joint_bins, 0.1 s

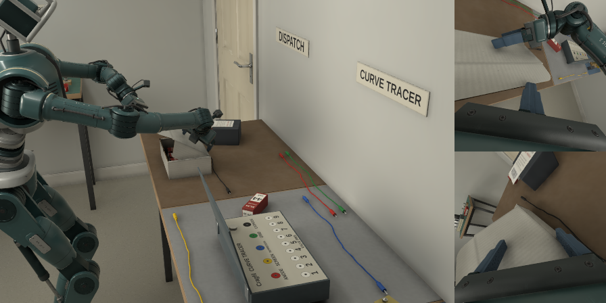R joints 75 19 -88 48 -49 59 -34, 608 -26 101, 2 77 -64, 70 -47 -54, 100. L joints 71 36 -82 123 -136 55 76, 442 -24 182, 48 -60 -64, -43 -80 42, 0. Torso joints 400. Base. Camera 287 -1773 785, 22 90 -38, 97 -25 -3

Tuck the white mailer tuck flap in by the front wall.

128 128 128 128 128 128 128 231 125 128 123 126 121 124 131 0 128 128 128 128
